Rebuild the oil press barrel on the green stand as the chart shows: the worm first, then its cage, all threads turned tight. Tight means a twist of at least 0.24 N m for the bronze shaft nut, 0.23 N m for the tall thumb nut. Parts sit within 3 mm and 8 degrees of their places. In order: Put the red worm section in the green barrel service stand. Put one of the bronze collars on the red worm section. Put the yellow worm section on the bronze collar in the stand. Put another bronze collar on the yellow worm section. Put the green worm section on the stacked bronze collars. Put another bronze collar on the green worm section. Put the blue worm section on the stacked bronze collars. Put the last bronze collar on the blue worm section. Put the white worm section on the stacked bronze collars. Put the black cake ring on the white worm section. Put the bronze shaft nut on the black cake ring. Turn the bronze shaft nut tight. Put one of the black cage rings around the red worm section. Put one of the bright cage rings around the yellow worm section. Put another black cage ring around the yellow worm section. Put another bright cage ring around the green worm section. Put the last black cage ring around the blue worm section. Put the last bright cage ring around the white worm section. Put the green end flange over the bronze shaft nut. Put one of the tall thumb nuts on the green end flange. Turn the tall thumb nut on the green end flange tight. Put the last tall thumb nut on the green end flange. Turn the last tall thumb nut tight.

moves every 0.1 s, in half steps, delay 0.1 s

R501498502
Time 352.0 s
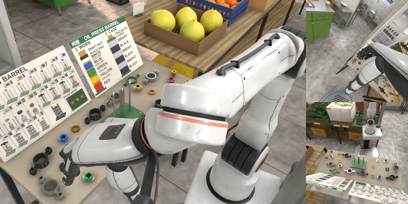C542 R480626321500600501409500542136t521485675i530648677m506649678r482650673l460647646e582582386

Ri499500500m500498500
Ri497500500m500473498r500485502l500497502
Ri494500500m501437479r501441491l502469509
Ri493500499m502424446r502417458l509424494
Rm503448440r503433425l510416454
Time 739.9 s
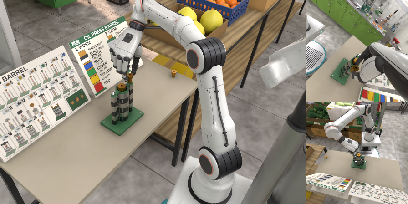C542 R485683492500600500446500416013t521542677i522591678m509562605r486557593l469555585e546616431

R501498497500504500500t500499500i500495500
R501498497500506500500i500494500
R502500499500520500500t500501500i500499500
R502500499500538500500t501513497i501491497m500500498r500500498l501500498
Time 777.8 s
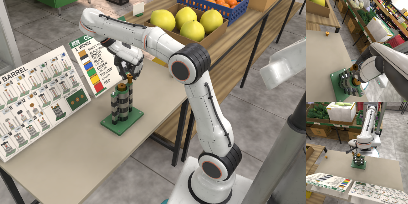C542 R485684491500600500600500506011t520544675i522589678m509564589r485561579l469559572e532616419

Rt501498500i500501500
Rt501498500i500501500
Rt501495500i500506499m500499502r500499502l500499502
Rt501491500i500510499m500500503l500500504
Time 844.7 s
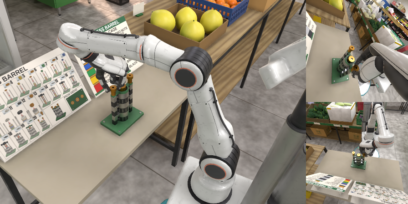C542 R469683471500600501596499528011t520543676i523587678m509564589r485561580l469559572e531614409

R500498500496530502500
Rt507526492i503475491
hold
hold
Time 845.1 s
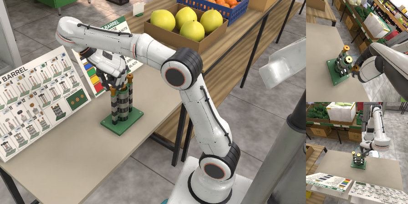C542 R469683471500600500600500504011t522544676i522588678m509564589r485561580l469559572e526617414

Rt502513497i502487496
R501498497500502500500t499500500i501500500
R501498497500504500500t499499500i501500500
Rt499498500i500501500
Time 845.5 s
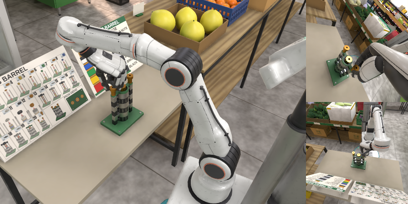C542 R469683471500600500600500503013t522543677i523590678m510564589r485561580l469559572e526617414

R502498499498502501500t500498500i500501500
R502498499498500501500t500497500i500501500
R504498498500480500500t500497500i499504499m500497504r500497504l501498503
R504498498500454500500t500497500i499504499m500499505r501496505l501496505
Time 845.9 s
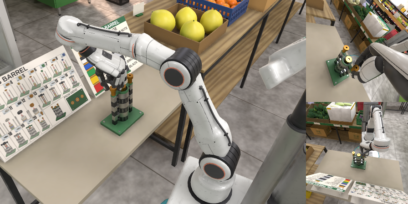C542 R469683471500600500600500504017t522540677i523592678m510564589r485561580l469559573e527617413

R501498497500438500500m499499511r500498509l501498507
R502498499500432500500t500499500r500499507l501499504
R502498499501428502500m500501506r500500506l501500503
R502496499501426502500m500500503l500500502
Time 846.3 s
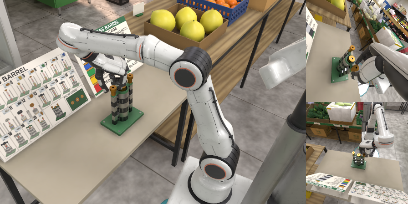C542 R469684471501600499588500548020t522538676i522596678m509562600r486557590l470556580e537611405

R502496499501426502500m500500503r500500503l500500502
R502496499501428502500m500500503l500500503
R502496499502426504500m500500503r500500502
R502498499502426504500l501500502
